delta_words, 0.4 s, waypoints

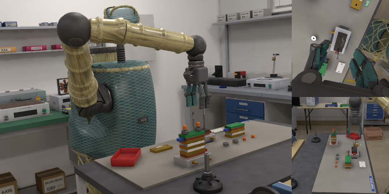R 197 242 1355, 0 100 1, -56 -1 83, 64. Camera 410, -1 15 99, 100 6 0

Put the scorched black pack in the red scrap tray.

R down 104 tipaway 0
